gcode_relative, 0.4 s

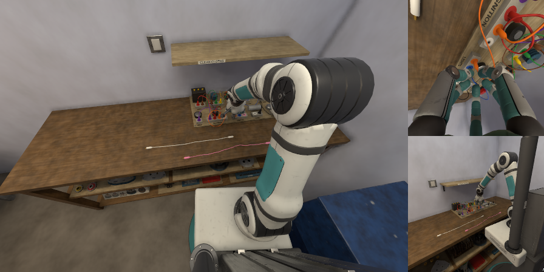R 631 -28 126, 46 -20 -86, 83 -25 50, 24, tips 0 -20 147, 19 -6 147, 12 16 147, -12 16 147, -19 -6 147. Base. Camera 14 185 723, 58 -2 -81, -3 -100 0

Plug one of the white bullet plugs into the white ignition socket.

G91 G1 X-17.5 Y7.2 Z12.3 A-6.1 B5.9 C14.1 S23.3
